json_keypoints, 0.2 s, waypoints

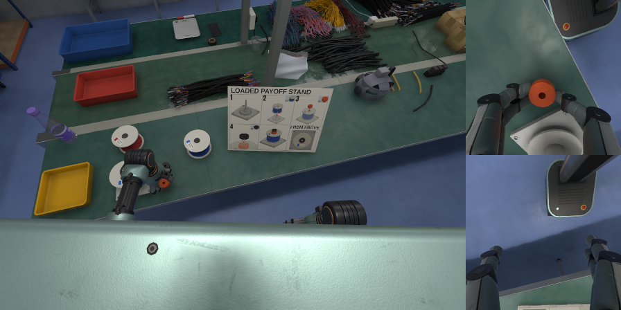R 198 -250 143, 0 0 -100, 0 100 0, 126, tips 0 -75 146, 12 74 147, -12 74 147. L 379 303 40, 0 0 -100, -94 35 0, 32, tips 0 24 145, 12 -26 146, -12 -24 146. Base. Camera 114 0 842, 45 1 -89, 2 -100 0
{"right": {"points": [197.5, -250.2, 262.6, 197.5, -323.3, 142.7, 197.5, -177.2, 142.6], "thumb": [0.0, -74.9, 145.6], "index": [11.5, 73.6, 146.7], "middle": [-11.5, 73.6, 146.7]}, "left": {"points": [378.8, 302.7, 160.0, 354.2, 311.8, 40.1, 402.9, 293.4, 40.0], "thumb": [0.0, 24.4, 144.6], "index": [11.5, -25.5, 146.3], "middle": [-11.5, -24.2, 146.3]}, "base": [0.0, 0.0, 0.000]}

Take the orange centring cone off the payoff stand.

{"right": {"points": [197.5, -249.4, 262.7, 197.5, -322.8, 142.9, 197.5, -176.7, 142.6]}, "left": {"points": [378.9, 302.5, 149.7, 361.5, 309.2, 29.7, 396.3, 295.6, 29.8], "thumb": [0.0, -4.7, 131.5], "index": [11.5, -0.5, 137.3], "middle": [-11.5, -0.4, 137.3]}, "base": [0.0, 0.1, 0.000]}
